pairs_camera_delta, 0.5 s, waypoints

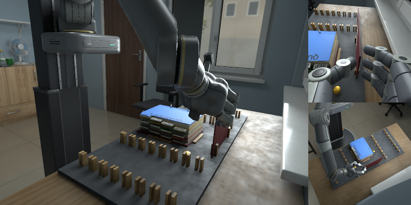R 176 24 567, 50 35 80, 81 15 -57, 11, tips 0 -18 176, 30 16 178, 0 16 178, -30 16 178. Base. Camera 342, 4 -96 -27

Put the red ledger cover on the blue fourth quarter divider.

position x=+16 y=+11 z=+26 rotation rx=-0.2 ry=+0.2 rz=-0.1 thumb thumb_x=+0 thumb_y=+1 thumb_z=+0 index index_x=+0 index_y=+0 index_z=+0 middle middle_x=+0 middle_y=+0 middle_z=+0 ring ring_x=+0 ring_y=+0 ring_z=+0 | base forward=+0 left=+0 turn_left=+0.0
